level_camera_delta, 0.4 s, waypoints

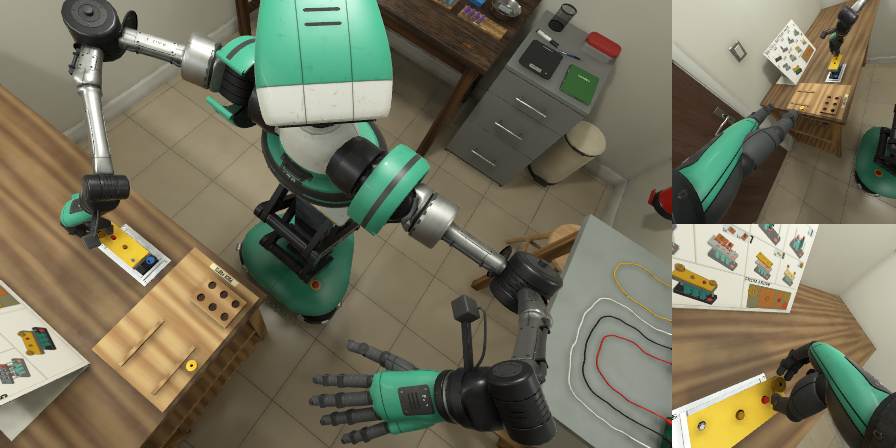R -455 836 309, 3 100 1, -100 3 -5, 27, tips 15 26 124, 23 68 125, 6 68 125, -10 40 66, -22 39 60. L 154 575 -1, 4 98 19, 97 -8 23, 49, tips 69 -87 87, 34 -146 93, 6 -157 98, -23 -147 95, -49 -123 82. Base. Camera 1798, 13 91 39, 99 -14 0

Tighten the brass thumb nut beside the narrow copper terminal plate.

R500500502497401499501t500500500m500500499r500500500l500500500 L500500500500500500501t500499500m499500500r500499498l501499501 B500500500
